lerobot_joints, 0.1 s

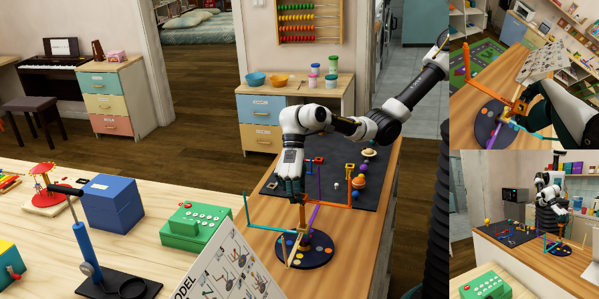R joints 46 13 75 34 -91 -24, 622 -257 197, -5 10 -99, 87 49 0, 26, tips 15 26 124, 24 67 125, 6 67 125, -10 43 56, -22 41 51. Torso joints 443. Base. Camera 1293 483 894, -46 -76 -46, -81 57 -13
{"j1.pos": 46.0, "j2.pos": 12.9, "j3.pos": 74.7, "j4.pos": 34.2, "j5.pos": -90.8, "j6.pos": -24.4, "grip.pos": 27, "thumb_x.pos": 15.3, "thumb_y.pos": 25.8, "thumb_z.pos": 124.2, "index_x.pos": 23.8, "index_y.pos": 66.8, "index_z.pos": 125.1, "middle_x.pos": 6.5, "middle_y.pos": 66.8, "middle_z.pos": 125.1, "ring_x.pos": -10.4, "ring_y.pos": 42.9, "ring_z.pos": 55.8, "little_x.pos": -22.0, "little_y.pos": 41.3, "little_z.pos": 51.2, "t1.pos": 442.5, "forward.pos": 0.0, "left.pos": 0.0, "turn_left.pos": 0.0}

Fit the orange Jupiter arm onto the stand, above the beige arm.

{"j1.pos": 45.0, "j2.pos": 12.9, "j3.pos": 73.2, "j4.pos": 34.7, "j5.pos": -88.9, "j6.pos": -25.3, "grip.pos": 12, "thumb_x.pos": 18.2, "thumb_y.pos": 55.1, "thumb_z.pos": 113.5, "index_x.pos": 21.8, "index_y.pos": 51.0, "index_z.pos": 120.2, "middle_x.pos": 5.3, "middle_y.pos": 51.8, "middle_z.pos": 118.6, "ring_x.pos": -10.7, "ring_y.pos": 43.2, "ring_z.pos": 55.6, "little_x.pos": -21.5, "little_y.pos": 41.2, "little_z.pos": 51.1, "t1.pos": 442.5, "forward.pos": 0.0, "left.pos": 0.0, "turn_left.pos": 0.0}
